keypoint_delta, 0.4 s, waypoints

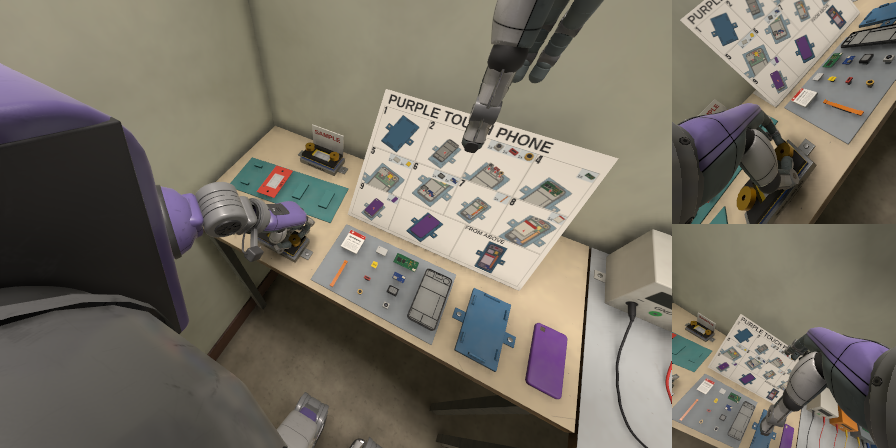R 134 142 226, 0 100 0, 50 0 87, 96, tips 15 -12 123, 21 106 124, 4 106 125, -13 107 122. L -95 565 331, 0 100 1, -77 0 -64, 11, tips 20 -28 107, 17 -65 108, 6 -45 63, -10 -42 56. Base. Head 30 56. Camera 600, 0 83 56, 100 0 0

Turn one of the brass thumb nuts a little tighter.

R500500499499500502499499502 L500501500507500511496500486t499476487i505523485m500500500r500500499 B500500500 E500499
